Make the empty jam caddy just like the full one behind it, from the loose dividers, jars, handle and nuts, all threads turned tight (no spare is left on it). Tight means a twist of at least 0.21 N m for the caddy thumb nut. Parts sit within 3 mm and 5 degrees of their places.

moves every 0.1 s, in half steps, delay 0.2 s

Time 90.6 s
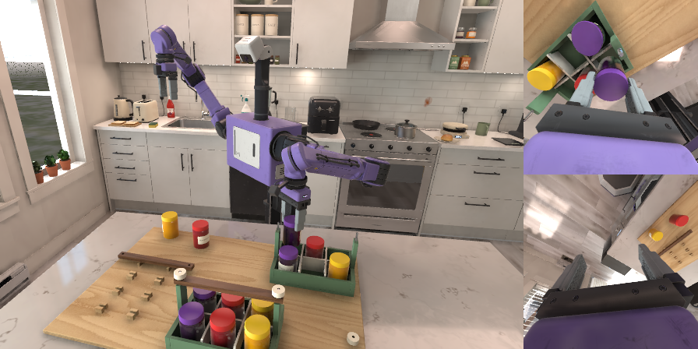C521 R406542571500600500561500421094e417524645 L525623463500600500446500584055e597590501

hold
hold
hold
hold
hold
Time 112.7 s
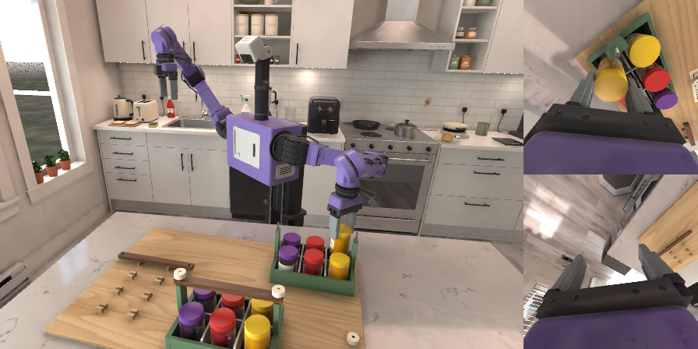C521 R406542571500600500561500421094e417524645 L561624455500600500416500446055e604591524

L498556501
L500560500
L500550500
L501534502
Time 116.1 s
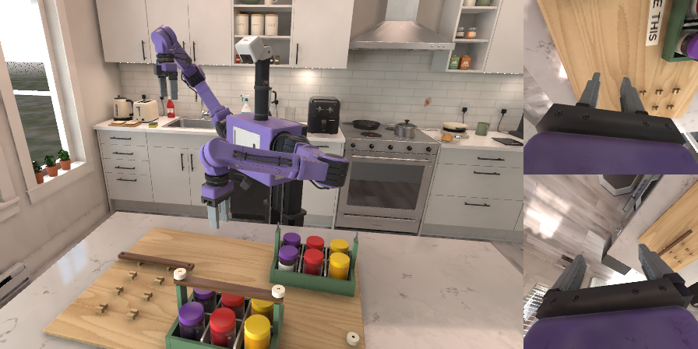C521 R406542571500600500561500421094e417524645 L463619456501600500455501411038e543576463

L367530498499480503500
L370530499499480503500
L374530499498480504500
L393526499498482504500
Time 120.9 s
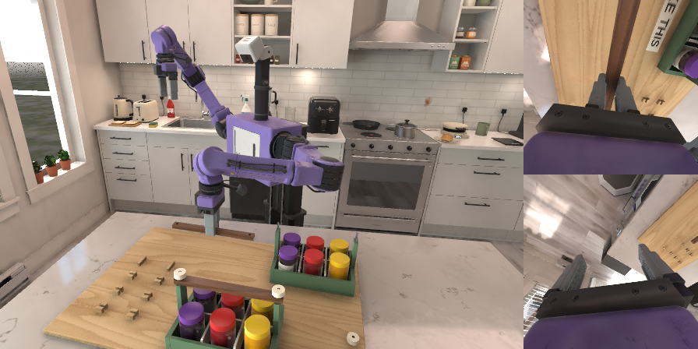C521 R406542571500600500561500421094e417524645 L469621453499600500478499402021e552579465

L620450495
L622458494
L623468493
L626480494
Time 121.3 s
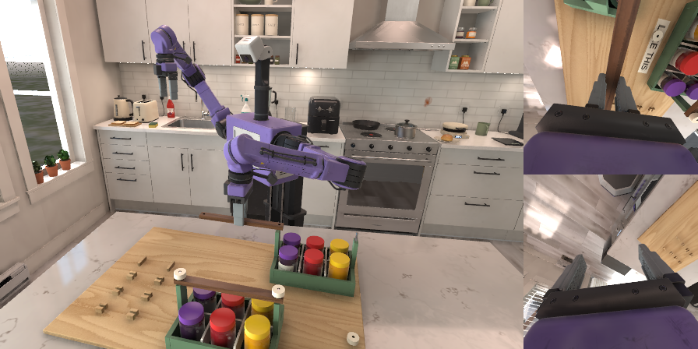C521 R406542571500600500561500421094e417524645 L491612452499600500478500402021e569581472

L629490495
L629496495e583522575
L629500495
L626504494
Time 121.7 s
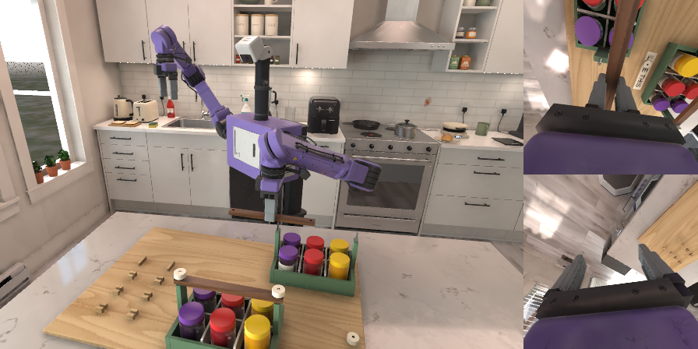C521 R406542571500600500561500421094e417524645 L513610451499600500478500402021e584586484

L620508495
L597510497
L574508496
L549508497
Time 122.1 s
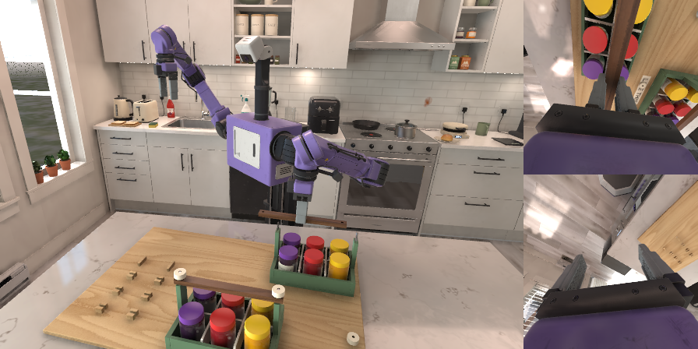C521 R406542571500600500561500421094e417524645 L534611451499600500478500402021e595588498

L531506498
L516502500
L507500500
hold
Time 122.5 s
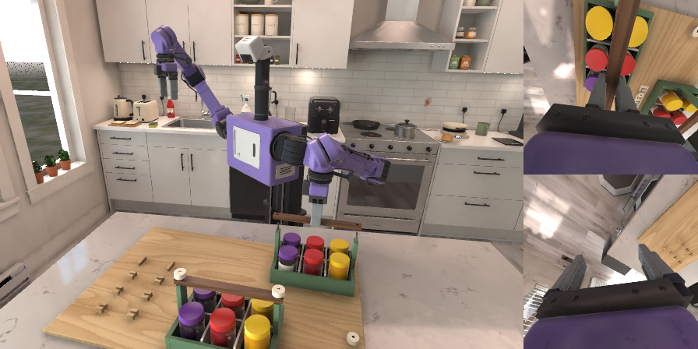C521 R406542571500600500561500421094e417524645 L541612450500600500478500402021e598589503

hold
L500500500
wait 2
L500504500
L500510500
L500518500
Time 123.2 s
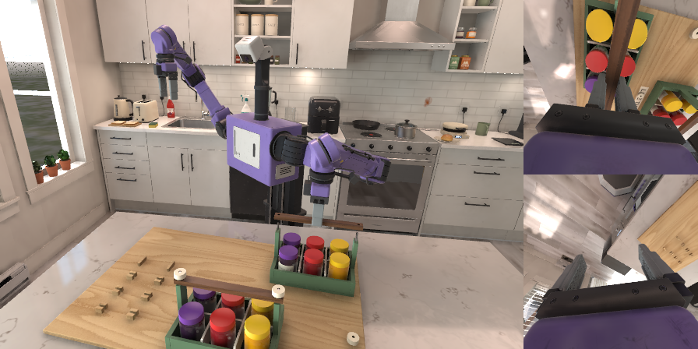C521 R406542571500600500561500421094e417524645 L541612450500600500478500402021e598589503

L500522500
L500524500
L500520500
L498514501
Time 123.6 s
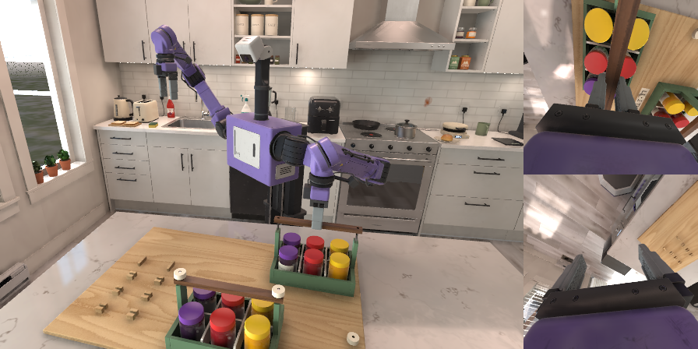C521 R406542571500600500561500421094e417524645 L541616450500600500478500402021e598590504

hold
hold
L500498500
hold
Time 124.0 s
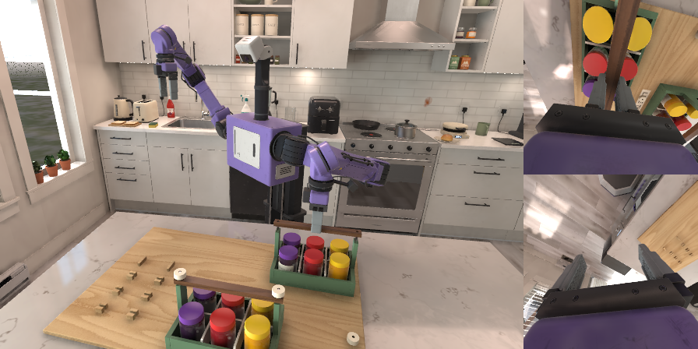C521 R406542571500600500561500421094e417524645 L541617450500600500478500402021e598591505

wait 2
L500512500
L500522500
L500526500
L501522502
hold
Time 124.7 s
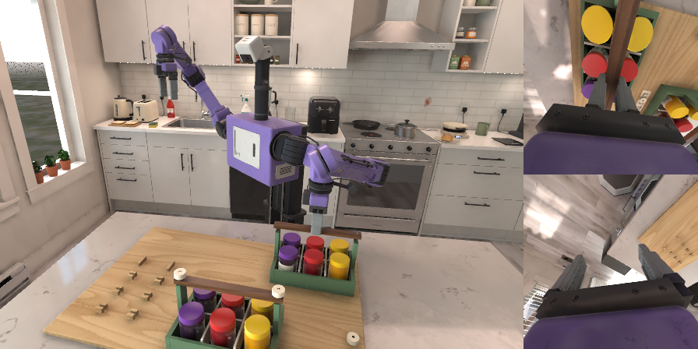C521 R406542571500600500561500421094e417524645 L541621450500600500478500402021e598593505

hold
L500500500
hold
hold
L500500500500500500513
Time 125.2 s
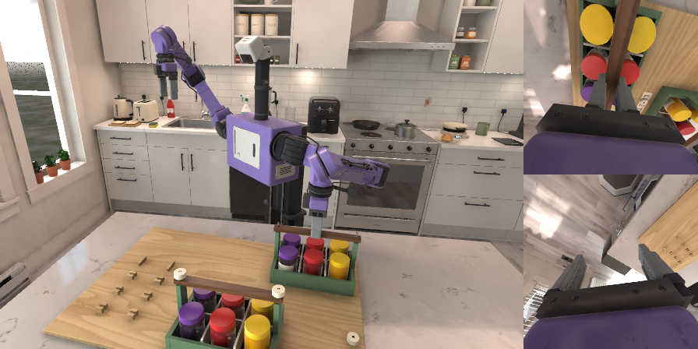C521 R406542571500600500561500421094e417524645 L541622450500600500478500402021e599593506

hold
hold
hold
L500488500
L500468500
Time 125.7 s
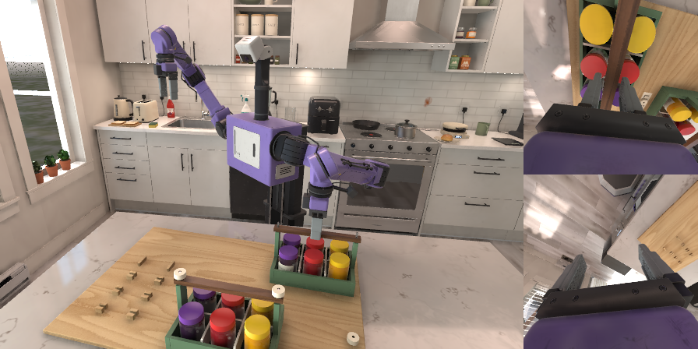C521 R406542571500600500561500421094e417524645 L541622450500600500478500402034e599593506

L503450489
L505448469
L513464442
L518490416
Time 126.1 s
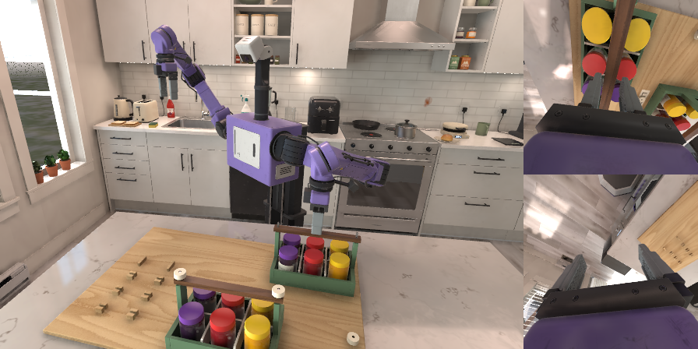C521 R406542571500600500561500421094e417524645 L542615448500600500478500402034e598590503

L525514395500500500507
L526530385
L527538383
L527542383
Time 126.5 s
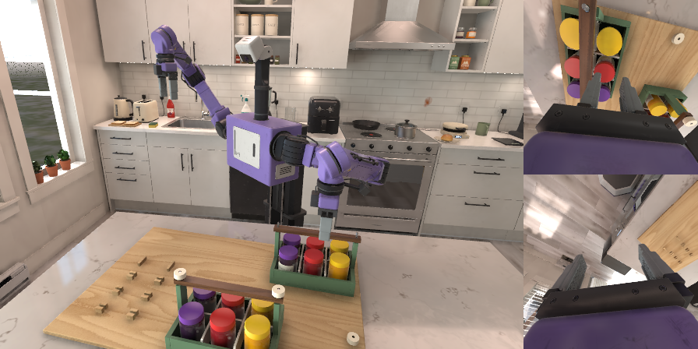C521 R406542571500600500561500421094e417524645 L545615431499600501478501402041e593587495

L528544384
L528544384
L526544385
L525544388
